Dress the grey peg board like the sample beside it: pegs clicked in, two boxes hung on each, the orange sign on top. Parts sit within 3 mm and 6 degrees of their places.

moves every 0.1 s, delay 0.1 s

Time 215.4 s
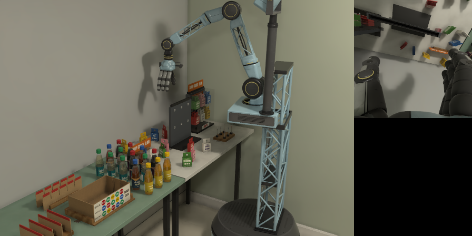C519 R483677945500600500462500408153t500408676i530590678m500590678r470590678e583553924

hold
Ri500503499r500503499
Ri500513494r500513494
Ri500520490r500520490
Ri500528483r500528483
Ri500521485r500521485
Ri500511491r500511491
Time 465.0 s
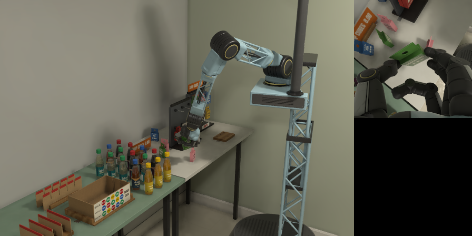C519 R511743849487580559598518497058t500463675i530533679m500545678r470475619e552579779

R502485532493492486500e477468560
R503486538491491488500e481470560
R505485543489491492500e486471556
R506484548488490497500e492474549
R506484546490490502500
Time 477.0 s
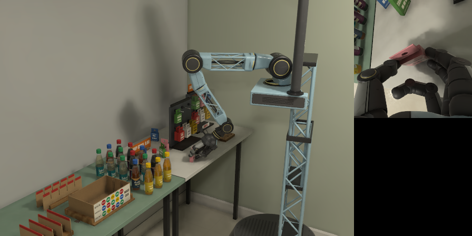C519 R525771861431572503553547571060t500462676i530534679m500545678r470474619e519619846

Rt500506499i500489498
Rt500507498i500488497
Rt500508498
hold
hold
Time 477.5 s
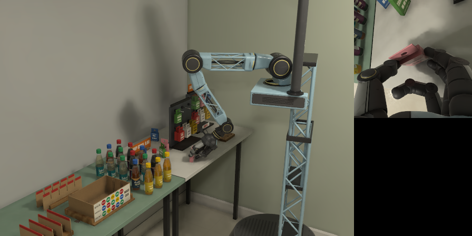C519 R525771861431572503553547571059t500463676i530533679m500545678r470474619e519619846

R501494500
R501488501
R500479505e502479500
R500471512500502500500e503470503
R502467523500504500500e504466514
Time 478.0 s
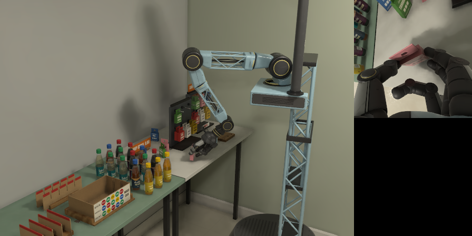C519 R525766862431572503553547571059t500463676i530533679m500545678r470474619e519614846

R502467533500505500500e506468523
R503470541500506500500e507470528
R503472544500507500500e508470530
R503473545500508500500e509469529
R502473545500508500500e511468528
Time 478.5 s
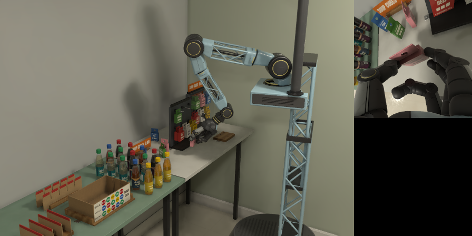C519 R527748882432573511560547565059t500463676i530533679m500545678r470474619e524593861

R503473545500508500500e513468528
R504473545500508500500e515468527
R503472545500507500500e518467527
R503473545500507500500e519466524
R502473544500508500500e520467521
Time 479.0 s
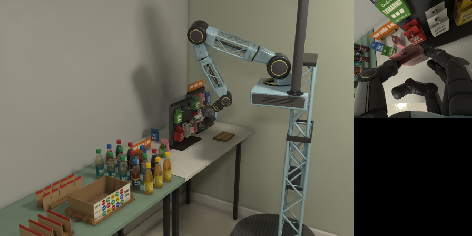C519 R529735904434573519568547556059t500463676i530533679m500545678r470474619e530579873

R501475542501508500500e519470518
R497481536501506500500e516477514
R493489528500504500500e511485510
R491496518e506493505
R492500509e501499501
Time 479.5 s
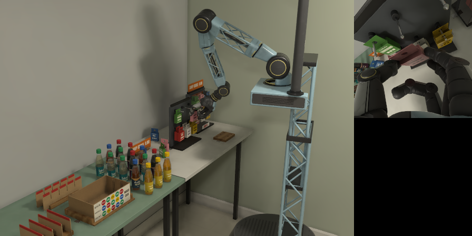C519 R528723926437573527574547548059t500463676i530533679m500545678r470474619e540565883

R495501503
hold
hold
hold
R499501501
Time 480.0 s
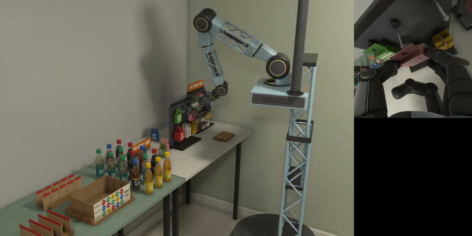C519 R526724927437573527574547548059t500463676i530533679m500545678r470474619e539565883

R497501502
R494501504e503498505
R491501505500501500500e506496510
R488501507e508494515
R486500508e507495512
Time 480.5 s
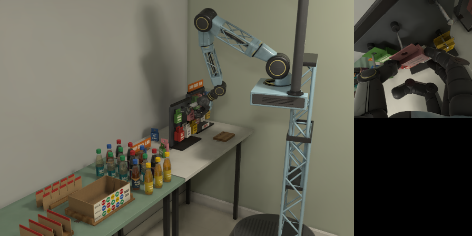C519 R522725929437573528575547547059t500463676i530533679m500545678r470474619e541564887

R485500510e504497506
R484500510e502499502
R486500509e501500502
R489501508e500501502
R494502505e499502501
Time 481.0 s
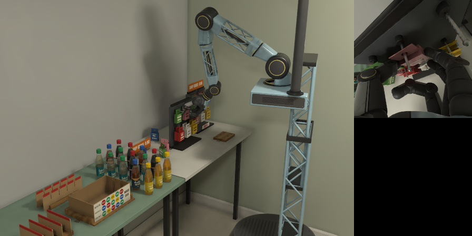C519 R515725934437573528575547547059t500463676i530533679m500545678r470474619e542563889

R497501502e500502501
Re500501500
R500500500
hold
hold
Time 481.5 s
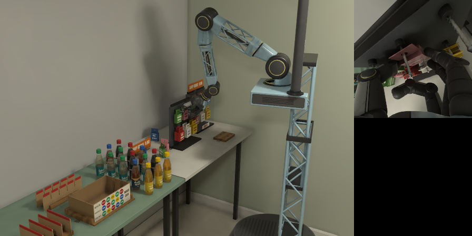C519 R514726935437573528575547547059t500463676i530533679m500545678r470474619e542564889

Rt500499500i500509500
Rt500499500
Rt500501500i500510500
Rt500501500i500508500
Ri500502500
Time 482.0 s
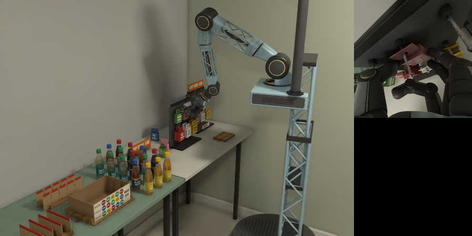C519 R514726935437573528575547547059t500463676i530543679m500545678r470474619e542564889

Rt500499500i500499500
hold
Ri500498500
hold
hold
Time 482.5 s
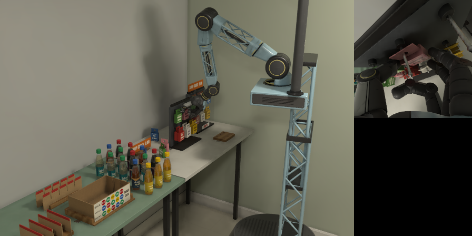C519 R514726935437573528575547547060t500462676i530542679m500545678r470474619e542564889

R501498499
R504496497
R511495493
R518495488500499500500e501496497
R523497483500497500500e499500497
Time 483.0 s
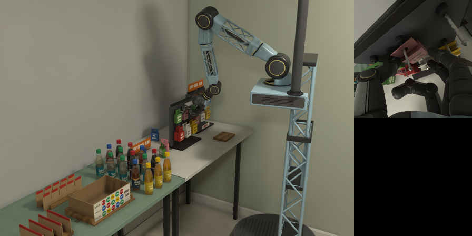C519 R518724932437573527575547547060t500462676i530542679m500545678r470474619e543562888

R524500479501495500500i500500499e497505499
R518502479501490501500i500501499e495509502
R509503481502486501500e495511504
R501504484503483501500t500499500e496511505
R498504485503481501500e496510504
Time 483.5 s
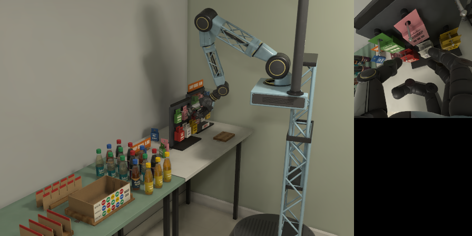C519 R525724921432571517563545563060t500462676i530542678m500545678r470474619e541566889

R497503485503480501500e496509503
R497503485503481501500e495508502
R497503485503481501500e496508502
R496503485503480501500e496507500
R496503485503481500500
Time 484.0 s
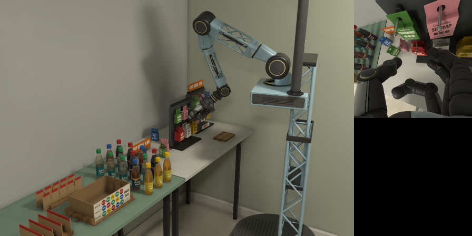C519 R523726913429570496536541584060t500461676i530542678m500545678r470474619e538570889

R497503485504481500500
R496503484505481500500
R496503485505481500500e494505490
R496503485505482500500e493504487
R496503484505482500500e494503486
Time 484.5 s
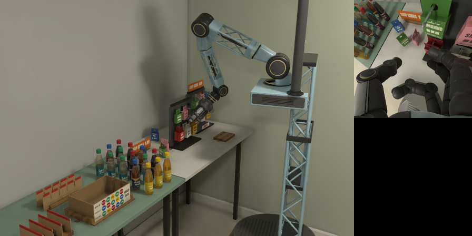C519 R521728904433571478505533594060t500461676i530542678m500545678r470474619e536573884

R496503484506481499500e495502485
R496502484506481499500e495501483
R496502484506482500500e495501483
R496503484505482500500e495502482
R496502485505482499500
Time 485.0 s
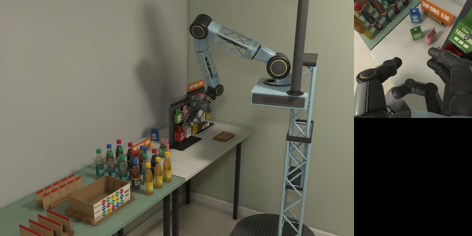C519 R520729895444575465472523593060t500461676i530542678m500545678r470474619e533574875

R495502485505482499500
R495502484504481498500
R496503485503481497500
R496503486503481497500e496502480
R496503486503481497500e496503479
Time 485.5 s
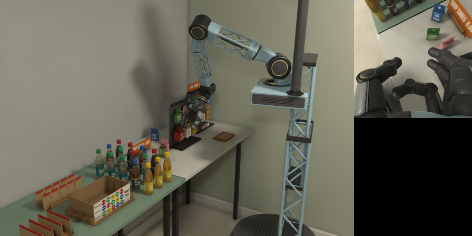C519 R518731887461580454443518580060t500461676i530543678m500545678r470474619e531574866

R495502484503481497500e497502479
R495502484503481497500e497503479
R495502485502481497500e497503479
R495503485502481497500e497505478
R495503485503481498500e497505476
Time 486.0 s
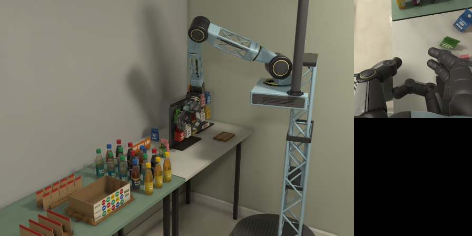C519 R516732879481583448421518559060t500461676i530543678m500545678r470474619e530575857

R496503484503481498500
R496503484503481498500
R495503484503482498500
R494502486503482499500
R493502487503481499500
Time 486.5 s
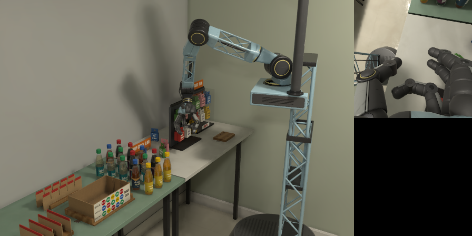C519 R513734870503587450405519526060t500461676i530543678m500545678r470474619e528578842

R491503492503481500500
R488504497503481500500
R486504501504481500500
R484504503504481500500
R484504502504481500500
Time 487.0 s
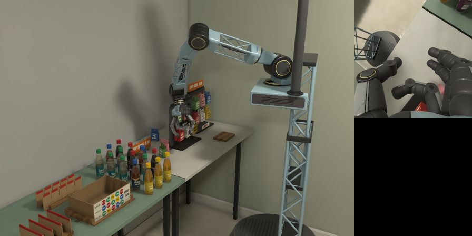C519 R508736869519589459402519496060t500461676i530543678m500545678r470474619e528582835

R484504503504481500500
R484504503504481500500
R484504503504481500500
R484504503504482500500
R484504503505482499500
